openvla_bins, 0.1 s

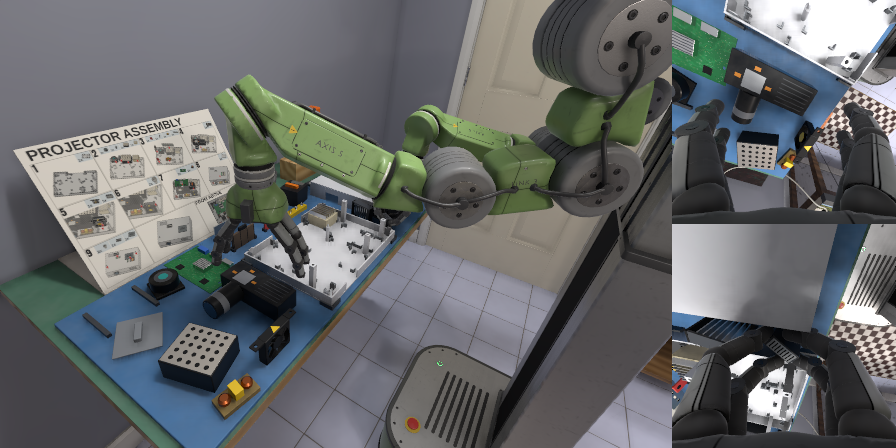R 137 -18 908, -29 85 44, 87 42 -25, 8, tips 19 -18 146, 18 6 142, -18 17 146, -18 -8 143. L -131 61 593, -6 84 54, 99 13 -9, 126, tips 18 74 147, 18 -74 147, -18 -74 147, -18 74 147. Base. Camera 506, 6 -84 -53

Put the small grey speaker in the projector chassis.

127 117 120 127 126 128 0 128 127 128 128 128 128 128 129 128 128 128 128 128 128 128 128 128 128 255 128 128 128 128 128 128 128 128 128 128 128 128 128 128 128
